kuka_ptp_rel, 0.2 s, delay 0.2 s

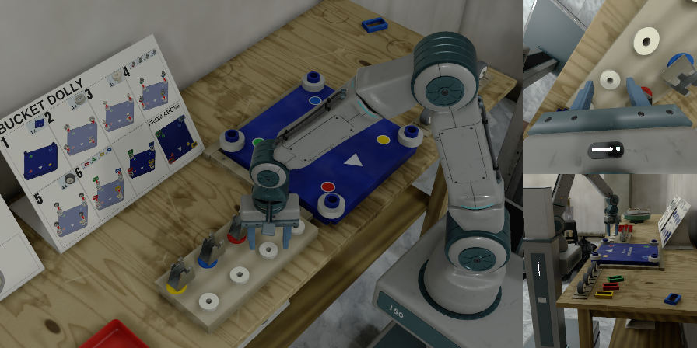R joints 59 14 4 124 -1 42 -100, 281 -320 62, 0 0 -100, 72 -69 0, 56. Torso joints 452. Base. Camera 955 283 1200, -51 -47 -72, -69 73 1

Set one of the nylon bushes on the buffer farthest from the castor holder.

PTP_REL {A1 -0.09, A2 0.45, A3 0.00, A4 0.01, A5 -0.06, A6 -0.45, A7 0.15}
